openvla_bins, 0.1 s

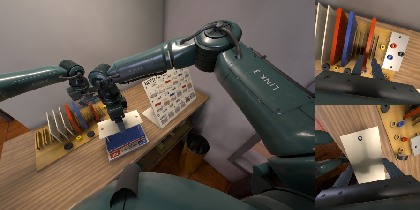R -161 71 450, 0 74 67, -46 -60 66, 87. L -366 -12 569, -18 59 79, 74 -45 50, 25. Base. Camera 502, 0 -74 -67

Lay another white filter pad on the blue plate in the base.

128 133 132 128 128 128 183 128 128 128 128 128 128 57 128 128 128
